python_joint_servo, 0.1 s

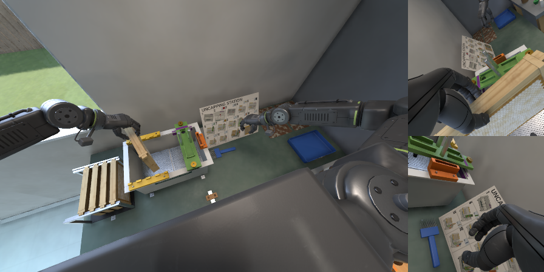R joints 92 83 -131 107 91 -17 -18, 424 -361 296, 0 0 -100, 82 57 0, 24, tips 13 21 104, 20 57 105, 5 57 105, -9 34 56, -18 33 50. L joints 91 56 -103 109 103 -44 -27, 479 144 425, -1 0 -100, -31 95 0, 21, tips 13 -23 104, 20 -57 105, 5 -57 105, -8 -36 47, -18 -35 42. Torso joints 933. Base. Head -19 57. Camera 121 -23 864, 51 -18 -84, -33 -94 0
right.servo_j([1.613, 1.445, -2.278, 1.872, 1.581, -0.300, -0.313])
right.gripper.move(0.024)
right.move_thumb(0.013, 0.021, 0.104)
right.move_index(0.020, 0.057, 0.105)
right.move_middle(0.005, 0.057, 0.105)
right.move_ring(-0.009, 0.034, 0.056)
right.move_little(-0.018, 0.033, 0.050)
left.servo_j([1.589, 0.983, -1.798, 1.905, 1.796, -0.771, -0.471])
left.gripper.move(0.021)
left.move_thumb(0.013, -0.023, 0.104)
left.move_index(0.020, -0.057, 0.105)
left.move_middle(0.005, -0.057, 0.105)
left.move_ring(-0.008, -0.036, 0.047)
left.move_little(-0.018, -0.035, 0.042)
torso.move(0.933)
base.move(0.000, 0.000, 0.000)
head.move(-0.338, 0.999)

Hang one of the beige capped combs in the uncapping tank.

right.servo_j([1.612, 1.447, -2.278, 1.873, 1.582, -0.299, -0.315])
right.gripper.move(0.023)
right.move_ring(-0.009, 0.034, 0.055)
right.move_little(-0.017, 0.033, 0.050)
left.servo_j([1.553, 0.888, -1.750, 1.829, 1.899, -0.837, -0.671])
left.gripper.move(0.006)
left.move_thumb(0.016, -0.049, 0.094)
left.move_index(0.018, -0.044, 0.101)
left.move_middle(0.004, -0.044, 0.100)
head.move(-0.336, 0.999)
